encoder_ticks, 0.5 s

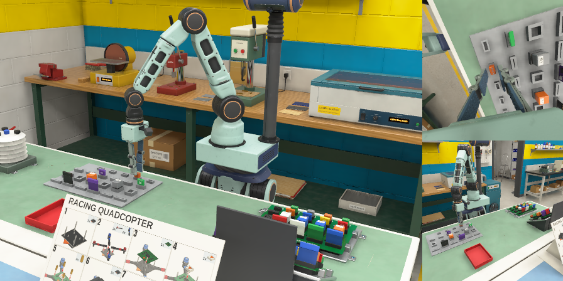R joints 43 19 -1 128 0 33 -135, 292 -254 57, -1 0 -100, 100 1 -1, 28. Torso joints 372. Base. Camera 1628 828 744, -83 -47 -32, -50 87 2
2541,2259,2041,3508,2047,2428,517,28,372,0,0,2048

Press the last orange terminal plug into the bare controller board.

2542,2281,2042,3514,2047,2399,517,28,372,0,0,2048
